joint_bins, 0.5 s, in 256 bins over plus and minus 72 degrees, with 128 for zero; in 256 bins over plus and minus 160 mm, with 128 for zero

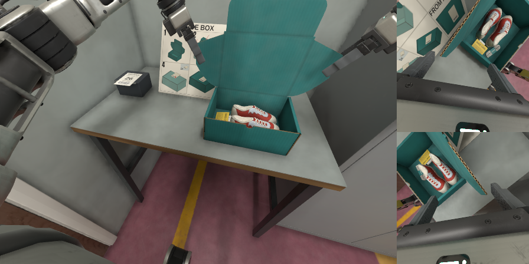R joints 88 24 -43 47 -103 100 -44, 627 -205 1053, 23 45 -86, 90 -44 1, 110. L joints 99 31 -76 57 -79 88 -33, 609 181 1053, 23 -40 -89, -87 -49 -1, 110. Torso joints 338. Base. Head 17 45. Camera 118 24 1214, 68 21 -71, 29 -96 0

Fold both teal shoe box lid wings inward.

124 128 127 130 128 125 128 255 125 127 127 129 127 125 128 255 128 128 128 128 128 128
